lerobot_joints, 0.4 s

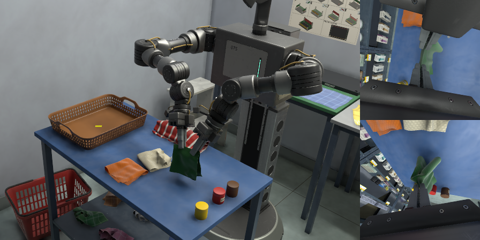R joints 90 10 -91 94 -59 -20 73, 583 64 144, 37 44 -82, -91 0 -41, 3. L joints 108 27 -116 110 -49 -13 77, 583 125 145, 41 -26 -88, -91 1 -42, 4. Torso joints 704. Base. Camera 1591 918 947, -67 -58 -47, -68 73 7
{"right_j1.pos": 89.7, "right_j2.pos": 9.8, "right_j3.pos": -91.1, "right_j4.pos": 94.2, "right_j5.pos": -58.9, "right_j6.pos": -19.6, "right_j7.pos": 73.5, "right_grip.pos": 3, "left_j1.pos": 107.7, "left_j2.pos": 27.0, "left_j3.pos": -116.4, "left_j4.pos": 110.3, "left_j5.pos": -48.8, "left_j6.pos": -13.3, "left_j7.pos": 76.9, "left_grip.pos": 3, "t1.pos": 704.4, "forward.pos": 0.0, "left.pos": 0.0, "turn_left.pos": 0.0}

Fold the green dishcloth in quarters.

{"right_j1.pos": 88.2, "right_j2.pos": 11.7, "right_j3.pos": -93.8, "right_j4.pos": 97.0, "right_j5.pos": -51.7, "right_j6.pos": -32.0, "right_j7.pos": 66.0, "right_grip.pos": 5, "left_j1.pos": 105.5, "left_j2.pos": 26.6, "left_j3.pos": -118.0, "left_j4.pos": 111.4, "left_j5.pos": -43.8, "left_j6.pos": -27.4, "left_j7.pos": 72.8, "left_grip.pos": 0, "t1.pos": 703.0, "forward.pos": 0.0, "left.pos": 0.0, "turn_left.pos": 0.0}
